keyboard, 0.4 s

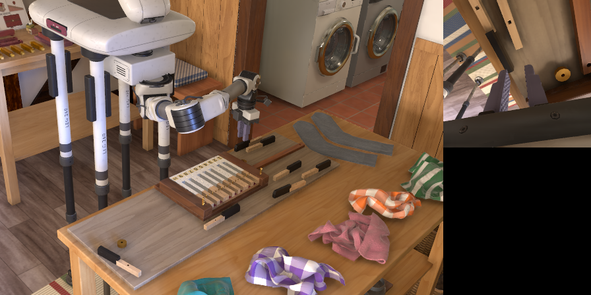R 147 958 1765, 0 100 -1, 56 0 -83, 22. Base. Camera 1043, 3 50 87, 100 -7 0

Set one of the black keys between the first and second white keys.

> d19 w39 q9
